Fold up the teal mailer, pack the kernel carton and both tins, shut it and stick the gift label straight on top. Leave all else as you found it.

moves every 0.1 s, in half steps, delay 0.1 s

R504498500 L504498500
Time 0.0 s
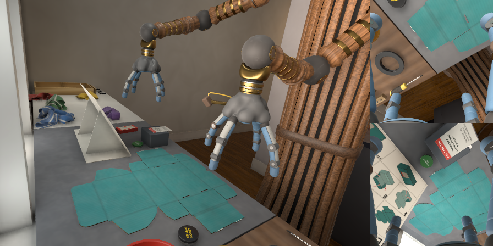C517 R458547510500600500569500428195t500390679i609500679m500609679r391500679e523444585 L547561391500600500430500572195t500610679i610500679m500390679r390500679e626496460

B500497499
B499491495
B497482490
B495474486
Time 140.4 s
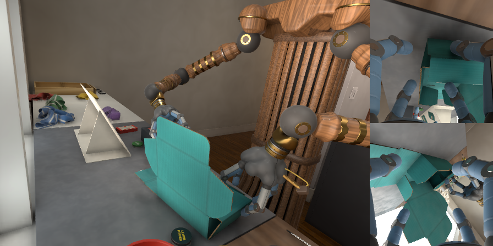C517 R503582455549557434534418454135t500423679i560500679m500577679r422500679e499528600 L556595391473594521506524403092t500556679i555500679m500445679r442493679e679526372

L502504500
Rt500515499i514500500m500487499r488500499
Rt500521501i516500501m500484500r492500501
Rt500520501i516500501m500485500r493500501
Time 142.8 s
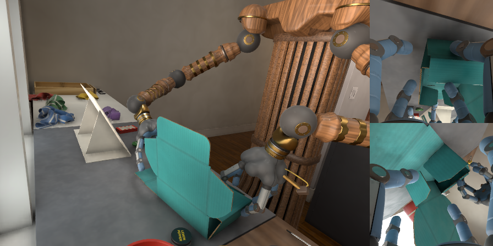C517 R495595433557557441539418458083t500457679i609500679m500560679r390500679e493530571 L556595391473594521506524403091t500556679i555500679m500445679r442493679e679526372

R540528454e510514456
R538520462e508512462
R532510468e506508470
R526506476e504506476
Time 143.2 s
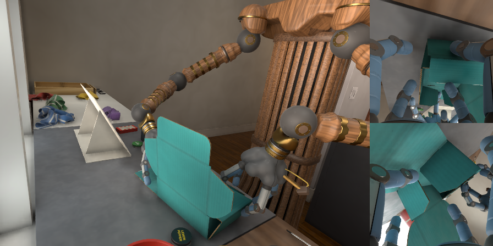C517 R502600423556557441539418458083t500458679i610500679m500560679r390500679e495533562 L556595390473594521506524403091t500556679i555500679m500445679r442493679e679526372

R522504480e504504478
R514500490
Rt500501500
Rt500502500
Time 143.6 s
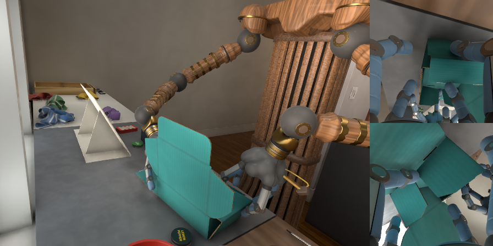C517 R506601419556558440540418458083t500458679i610500679m500560679r390500679e495533558 L556595390473594521506524403091t500556679i555500679m500445679r442493679e679526372

Rt500503499
hold
hold
Rt500501499
Rt500499500i499500499r501500499
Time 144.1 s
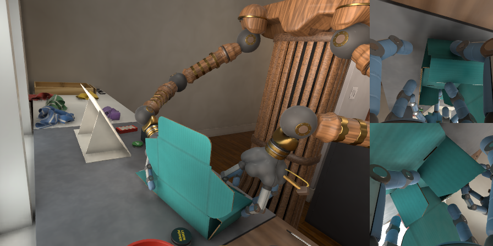C517 R506601419556558440539418458081t500460678i609500679m500560679r391500679e495533559 L556595390473594521506524403091t500556679i555500679m500445679r442494679e679526372

Rt500497501
Rt500496502i499500500r502500500
Rt500495502i496500500r504500500
Rr505500501
Rt500498501i496500500r505500500
Rt500501500i495500500r505500500
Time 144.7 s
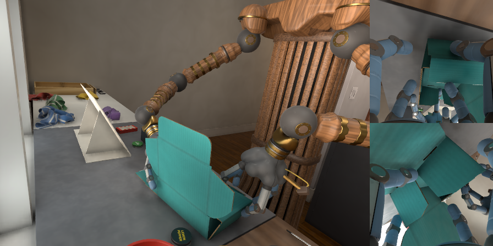C517 R506601419556557440539418458085t500455680i605500679m500560679r395500679e495533559 L556595390473594521506524403091t500556679i555500679m500445679r442494679e679526372

Rt500503499i495500500r505500500
Ri494500500r506500500
Rt500504498i494500500r506500500
Rt500505498i494500500r506500500
Rt500505498i495500500
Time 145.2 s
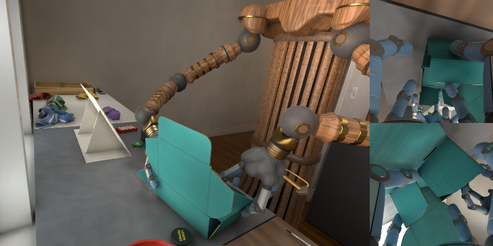C517 R506601419556558440539418458083t500457679i597500679m500560679r404500679e495533559 L556595390473594521506524403091t500556679i555500679m500445679r442494679e679526372

hold
Rt500501500
Rt500497501i498500500 L500498498504512496500
Rt500494503i497501500 L496494492508534494500
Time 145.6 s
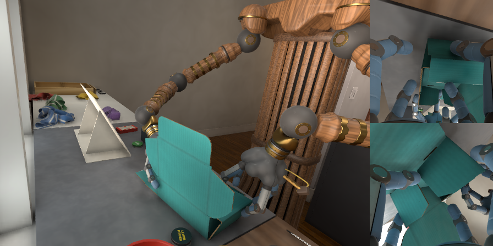C517 R506601419556558440539418458079t500461677i593500679m500560679r407500679e495533559 L556595390473594521506524403091t500556679i555500679m500445679r442494679e679526372

Rt500492503i497501500 L486492484510538494500
Rt500492503i497501501 L476492478508524496500
Ri497501501r502501500 L470492476504508496500
Rt500501500r503501500 L468494474500500498500
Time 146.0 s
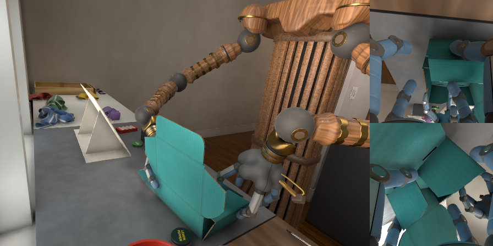C517 R506601419556558440539418458087t500454680i592501679m500560679r406500679e495533559 L554594387482593532487530405092t500556679i555500679m500445679r439498680e671521367

Rt500506498i499499501r506502501 L464498474496494504500
Rt500510496i500498500r508503502 L462502476492486510500e486508502
Ri502499500r510503502 L470504482492486512500e496508504
Rt500503498i502500499r510503502
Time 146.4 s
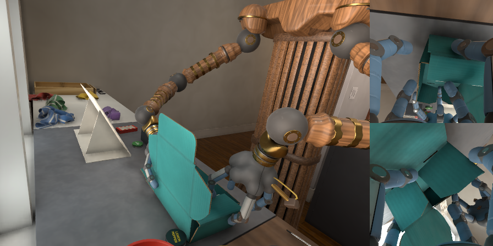C517 R506601419555557440539418458083t500458679i590500680m500560679r407500679e495534559 L546594381480593529490528404094t500559680i555500679m500445679r444494679e665521366

Rt500498501
Rt500496502r505502501
Rr502502500
Ri506500500r495502501 L500498504500498500500
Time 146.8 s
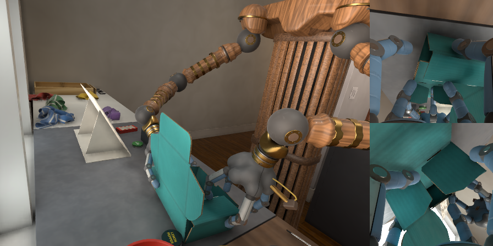C517 R506601419555558440539418458080t500460678i592500679m500560679r411501680e495533559 L544594379476593527492526404095t500560680i555500679m500445679r445493679e665521366

Ri501500502r496501501
Ri501500502
Ri502500501r497500501
Ri505500500r497499501
